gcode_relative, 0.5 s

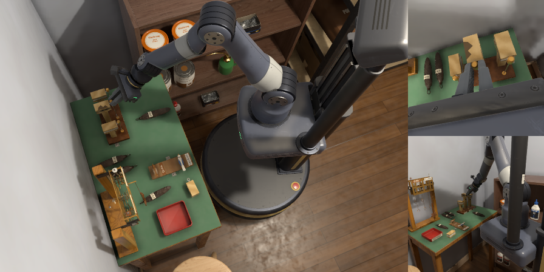R 639 -58 931, 68 20 -71, 29 -96 0, 11. Camera 419 605 2236, -7 -36 -93, -100 9 4

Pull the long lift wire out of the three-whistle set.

G91 G1 X0.5 Y-0.6 Z17.1 A0.0 B0.0 C0.0 S0.0
